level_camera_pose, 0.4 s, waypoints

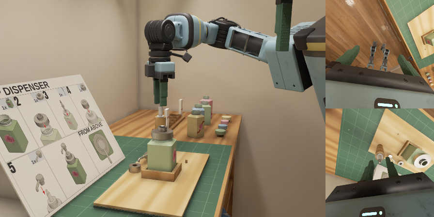R -7 162 972, 1 100 1, 40 0 -92, 34. L 221 -7 476, 0 100 0, -42 0 91, 110. Base. Camera 349, 0 19 98, 100 0 0
R498541493501600501540500408034 L555498369500600500458500591110 B500500500

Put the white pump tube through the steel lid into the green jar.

R498549493501600501540500408034
